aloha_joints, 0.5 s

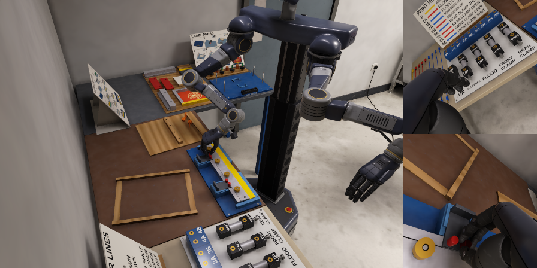R joints 23 55 -114 94 19 -98 126, 419 -104 60, 3 -6 -100, 78 -63 6, 1, tips 16 40 123, 26 56 126, 7 56 125, -10 43 56, -22 42 51. L joints 26 87 90 72 -54 -107 -115, 400 560 274, 0 0 -100, -92 38 0, 96, tips 15 12 123, 21 -106 124, 4 -106 125, -13 -107 122, -28 -104 102. Torso joints 733. Base. Camera 1257 632 1014, -58 -55 -60, -68 73 -1
[0.449, 1.514, 1.573, 1.250, -0.944, -1.861, -2.012, 1.00, 0.015, 0.012, 0.123, 0.021, -0.106, 0.124, 0.004, -0.106, 0.125, -0.013, -0.107, 0.122, -0.028, -0.104, 0.102, 0.403, 0.953, -1.987, 1.637, 0.331, -1.707, 2.194, 0.01, 0.016, 0.040, 0.123, 0.026, 0.056, 0.126, 0.007, 0.056, 0.125, -0.010, 0.043, 0.056, -0.022, 0.042, 0.051, 0.733, 0.000, 0.000, 0.000]

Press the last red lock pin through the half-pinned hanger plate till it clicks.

[0.449, 1.515, 1.572, 1.247, -0.944, -1.860, -2.010, 1.00, 0.015, 0.012, 0.123, 0.021, -0.106, 0.124, 0.004, -0.106, 0.125, -0.013, -0.107, 0.122, -0.028, -0.104, 0.102, 0.396, 0.936, -1.996, 1.614, 0.324, -1.686, 2.200, 0.00, 0.018, 0.060, 0.114, 0.021, 0.043, 0.120, 0.006, 0.044, 0.119, -0.011, 0.042, 0.056, -0.022, 0.042, 0.051, 0.733, 0.000, 0.000, 0.000]
